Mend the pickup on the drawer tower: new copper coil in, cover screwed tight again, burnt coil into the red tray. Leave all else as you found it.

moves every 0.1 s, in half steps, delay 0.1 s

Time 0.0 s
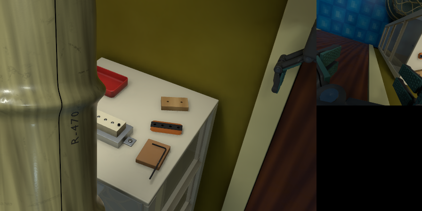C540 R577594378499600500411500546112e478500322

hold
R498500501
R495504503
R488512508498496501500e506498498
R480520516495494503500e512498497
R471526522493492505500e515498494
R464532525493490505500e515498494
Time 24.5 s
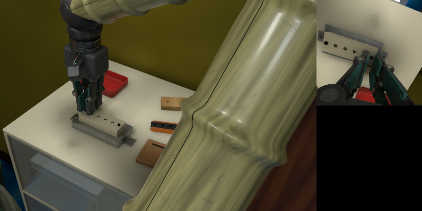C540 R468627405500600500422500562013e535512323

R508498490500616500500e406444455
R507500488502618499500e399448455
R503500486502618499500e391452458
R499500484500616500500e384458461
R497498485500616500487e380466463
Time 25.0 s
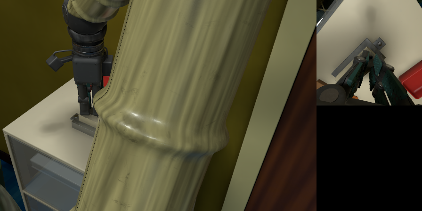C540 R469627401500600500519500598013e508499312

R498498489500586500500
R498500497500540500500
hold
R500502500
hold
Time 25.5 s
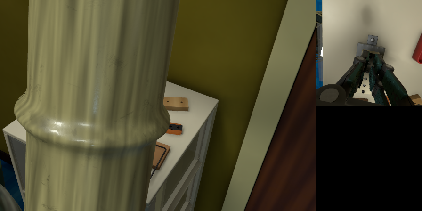C540 R469628400500600500555500584006e496496309

hold
hold
hold
R502498503500470500500
R504500509500422500500e583518523
R503500515500392500500e617532533
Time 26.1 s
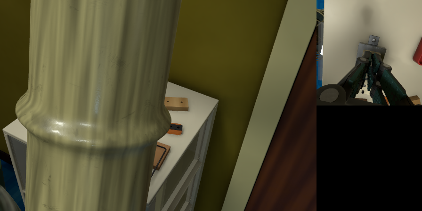C540 R469628400501600500541500591005e503498311

R501500516498382501500e625542541
R499500516499382503500e617548544
R493500515501382502500e610552544
R491502511501384502500e601558545
R488502511499384503500e591562544
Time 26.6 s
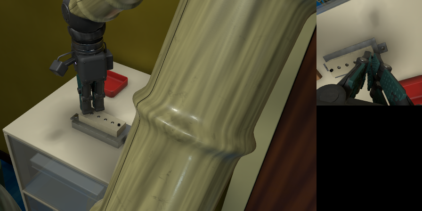C540 R469627404501600500438501578005e532510322

R486502507499384503500e582564546
R485502503499382503500e575566546
R486502500499384503500e568566543
R483502497498382501500e563568542
R485502493500382500500e556568539
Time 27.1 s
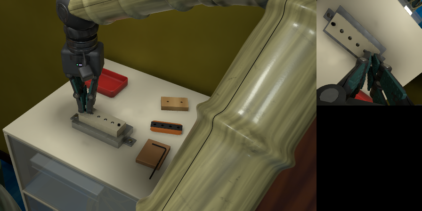C540 R465627406501600500402501482005e551527333

R486502490499384503500e551566535
R489502488499384503500e550566534
R491502487498382501500e544566533
R494504485498384501500e542566529
R497504485498384501500e540566526
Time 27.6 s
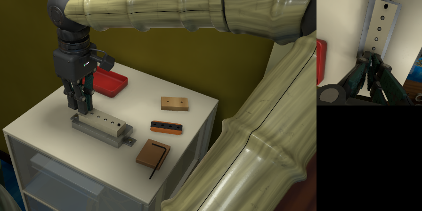C540 R462627403501600500471501404005e562544342

R501504484498384501500e537564523
R504504485498386501500e534562521
R507504485497386502500e532562519
R509504489498388501500e530562518
R510504490498390501500e526560516
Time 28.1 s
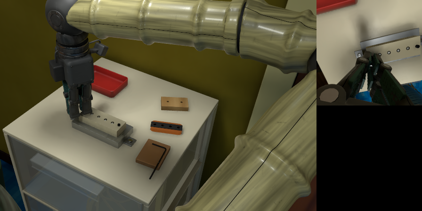C540 R463627400500600501562500421005e570557346

R510504493498392501500e523558516
R509504496497406499500e519550514
R506504498497446499500e510530510
hold
R499504498500498500500
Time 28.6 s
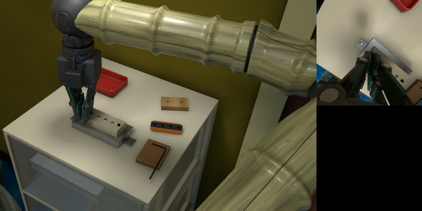C540 R466627398500600500600500493005e575569349

R497504499500500500500
R497504499500500500510
R497502499497502499507
R496500498497514499500
R489500495500550500500e488474493
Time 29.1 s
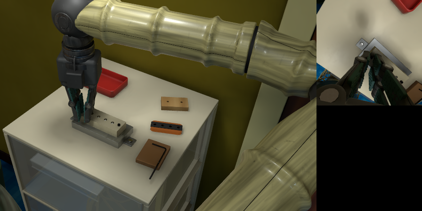C540 R466627398500600500600500494013e575569349

R484500494500586500500e480456489
R482500498500602500500e475446488
R483500507500606500500e472446490
R487500513502608499500e468444488
R490500517502610499500e467442487
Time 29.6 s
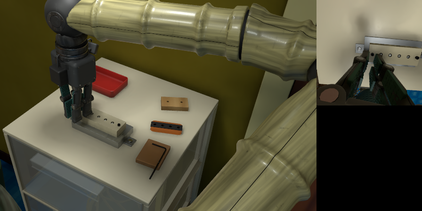C540 R462627398500600500571500429013e570558347

R494500519500612500500e464442483
R497500521500616500500e465440480
R503500522500618500500e464440476
R506500520502616499500e463442474
R511500517502616499500e462442470
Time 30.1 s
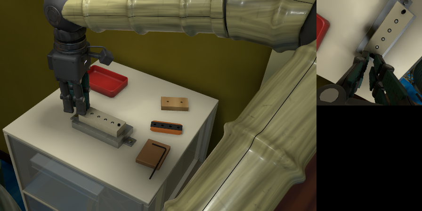C540 R461627404500600499462500407013e558539341

R515500514500616500500e462440466
R518500512500618500500e458440463
R520498508502618499500e454440461
R521498503502616499500e452440458
R521498498502616499500e445438455
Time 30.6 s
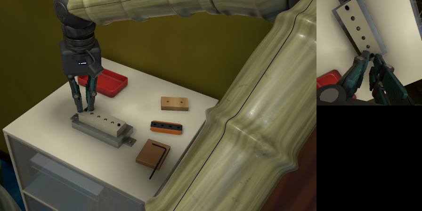C540 R465627407500600500400500491013e547523331

R518498495500616500500e437438454
R518498490500616500500e431438453
R517498486502616499500e423440451
R513498484502616499500e413442451
R506498481500616500500e402446453
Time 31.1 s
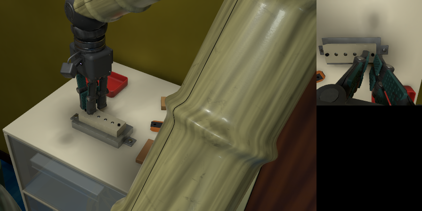C540 R470627405500600500446500584013e527507318

R503500479500616500500e395450456
R500500478500618500500e386456457
R496500481500618500487e378464460
R495500486499586498500e406478472
R497500495499538498500
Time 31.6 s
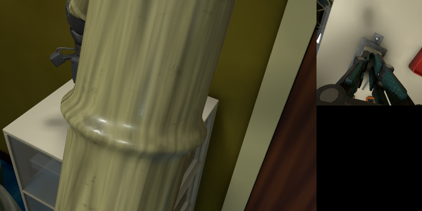C540 R470627399500600500547500588006e499496308

R500500500500508500500
hold
R503500508500468500500
R506500515500420500500e587520528
R505500521500388500500e622534540
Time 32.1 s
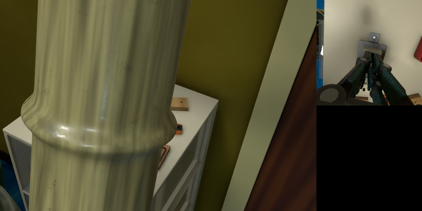C540 R471627400501600499541500591005e505498310

R500502522501378502500e625546545
R496502522501376502500e618554548
R490502521498378501500e608560552
R485502517498380501500e598562551
R482502512501378502500e590564550
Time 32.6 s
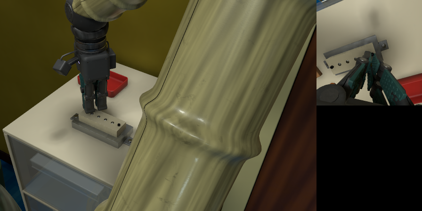C540 R470627405501600499437502578005e533512323

R480502509502378503500e582566548
R478504503499376503500e574570548
R477504499497378502500e566570547
R478504493499380503500e559570544
R480504489499378503500e557570541
